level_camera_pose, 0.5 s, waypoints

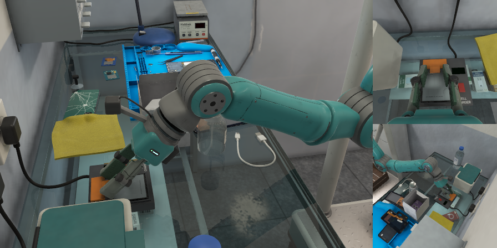R -135 452 512, -70 71 -13, -18 0 98, 36. Camera 496, 0 55 84, 100 0 0
R466613378430571487482500598036

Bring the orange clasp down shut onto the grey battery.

R470607379432572487482500598076
